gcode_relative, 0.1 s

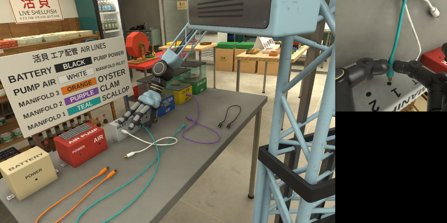R 542 341 46, -24 52 -82, -48 67 56, 5, tips 0 -16 156, 30 95 176, 0 12 160, -30 104 173. Base. Camera -368 440 517, 89 -22 -41, -28 -96 -8

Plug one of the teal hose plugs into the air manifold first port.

G91 G1 X1.3 Y0.6 Z-0.5 A0.1 B0.5 C0.6 S0.0
